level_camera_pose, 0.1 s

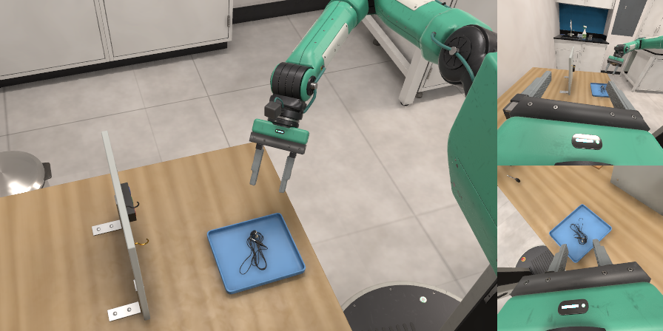R 81 860 681, -20 70 -69, -96 -1 28, 50. L -10 675 181, -31 7 95, 95 9 31, 110. Camera 985, 4 76 64, 100 -5 0
R520715420480570431404499528050 L497669295469507595595509531110

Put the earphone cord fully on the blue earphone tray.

done
